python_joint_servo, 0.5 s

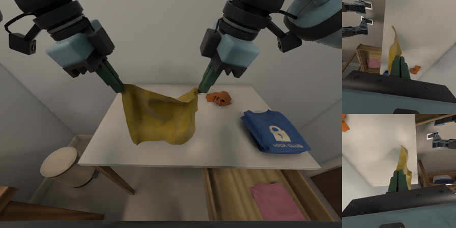R joints 138 32 -75 106 107 -96 -10, 452 -84 1134, 15 20 -97, -99 3 -15, 2. L joints 152 43 -93 109 119 -84 -22, 452 133 1135, 13 -26 -96, 99 2 13, 2. Torso joints 389. Base. Head 0 46. Camera 201 0 1293, 70 0 -72, 0 -100 0
right.servo_j([2.403, 0.562, -1.308, 1.854, 1.875, -1.667, -0.183])
right.gripper.move(0.002)
left.servo_j([2.648, 0.746, -1.625, 1.898, 2.069, -1.458, -0.378])
left.gripper.move(0.002)
torso.move(0.389)
base.move(0.000, 0.000, 0.000)
head.move(0.000, 0.801)

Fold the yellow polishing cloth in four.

right.servo_j([2.407, 0.594, -1.289, 1.907, 1.905, -1.677, -0.153])
right.gripper.move(0.004)
left.servo_j([2.653, 0.786, -1.611, 1.948, 2.086, -1.471, -0.368])
left.gripper.move(0.000)
head.move(-0.001, 0.801)
